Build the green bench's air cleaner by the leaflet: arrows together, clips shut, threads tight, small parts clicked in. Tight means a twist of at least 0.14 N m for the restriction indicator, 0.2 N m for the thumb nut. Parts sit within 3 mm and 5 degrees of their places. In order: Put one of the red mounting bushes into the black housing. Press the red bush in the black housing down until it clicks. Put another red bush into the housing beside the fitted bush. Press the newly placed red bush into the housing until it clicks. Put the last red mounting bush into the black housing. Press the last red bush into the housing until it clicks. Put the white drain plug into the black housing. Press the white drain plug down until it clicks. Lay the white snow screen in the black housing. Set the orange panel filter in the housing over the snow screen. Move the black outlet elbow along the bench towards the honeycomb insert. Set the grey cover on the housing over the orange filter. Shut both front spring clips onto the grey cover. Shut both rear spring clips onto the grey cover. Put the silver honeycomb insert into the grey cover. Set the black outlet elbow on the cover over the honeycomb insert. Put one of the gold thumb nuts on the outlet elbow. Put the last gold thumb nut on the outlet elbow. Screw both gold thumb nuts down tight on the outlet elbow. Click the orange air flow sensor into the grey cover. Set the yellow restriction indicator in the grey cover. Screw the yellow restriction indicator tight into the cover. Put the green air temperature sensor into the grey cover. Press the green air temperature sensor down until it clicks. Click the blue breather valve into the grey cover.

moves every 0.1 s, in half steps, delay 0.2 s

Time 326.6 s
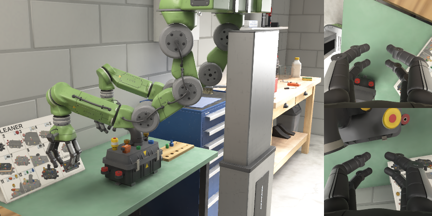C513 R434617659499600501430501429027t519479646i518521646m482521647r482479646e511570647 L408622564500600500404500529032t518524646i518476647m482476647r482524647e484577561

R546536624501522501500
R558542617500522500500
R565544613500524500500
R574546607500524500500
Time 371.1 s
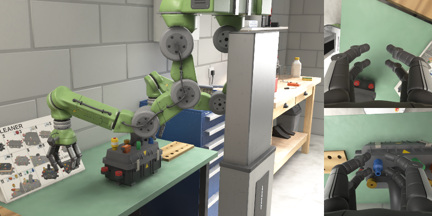C513 R488624657500600500443500418026t518479646i518520646m482522647r482478647e561582642 L409626564500600500404500529032t518524646i518476647m482476647r482524647e484581561

R514460489t500495500i500506500m500505500r500495500
R537452460e535466493 Le500502500
R558456430e558466493 Le500504500
R558466399m500501500
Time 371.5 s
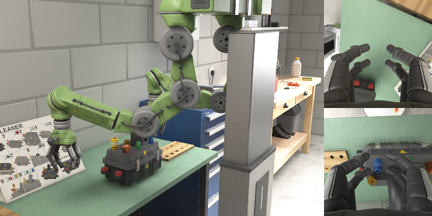C513 R489619655500600500443500418033t518475646i518524646m482525647r482476647e562580642 L408626564500600500404500529032t518524646i518476647m482476647r482524647e484581561

R542478381
R522490378
R508496390
R505498415
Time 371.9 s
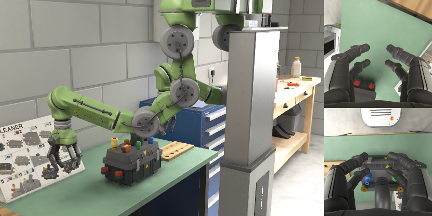C513 R499613634499600501443500418037t518474646i518526646m482526647r482474647e572575642 L409626564500600500404500529032t518524646i518476647m482476647r482524647e483582561

R505496443
R507498470
hold
hold
